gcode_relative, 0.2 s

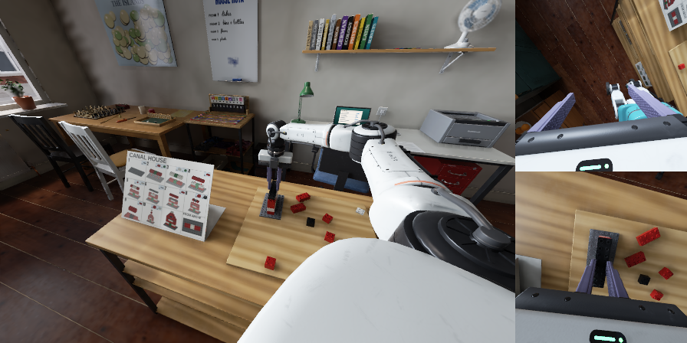R 464 -568 127, 0 0 -100, -88 -47 0, 25. L 359 257 494, 0 0 -100, 0 -100 0, 128. Base. Head -49 33. Camera 128 -68 597, 55 -64 -55, -76 -65 0

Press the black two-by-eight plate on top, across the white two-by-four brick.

T1 G91 G1 X0.1 Y0.0 Z-2.1 A0.0 B0.0 C0.0 S0.0
